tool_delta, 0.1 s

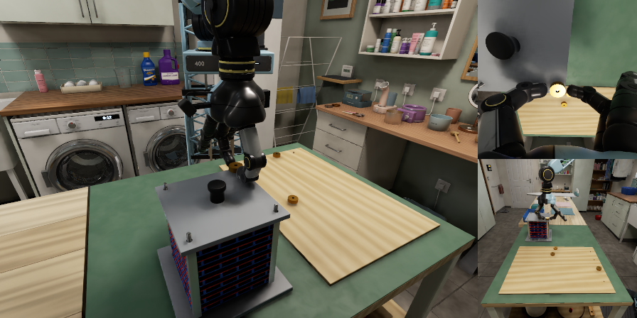R -4 239 437, 0 100 1, -45 -1 89, 33, tips 0 -29 158, 30 118 163, 0 27 160, -30 124 157. Base. Camera 413, 0 44 90, 100 -1 0

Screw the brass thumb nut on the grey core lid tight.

R500500500500500501499t500501500i500507495m500499500r500500500 B500500500
